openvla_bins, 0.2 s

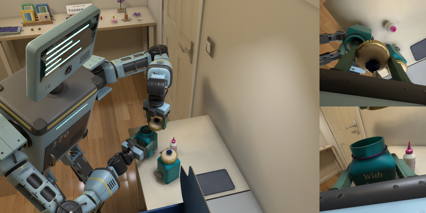R -65 150 1388, 58 -53 62, 81 38 -44, 80. L -15 76 1305, 0 75 66, 85 35 -40, 72. Base. Camera 1139, 1 -76 -65

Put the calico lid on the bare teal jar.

128 128 128 128 128 128 162 106 129 142 129 131 131 160 128 128 128
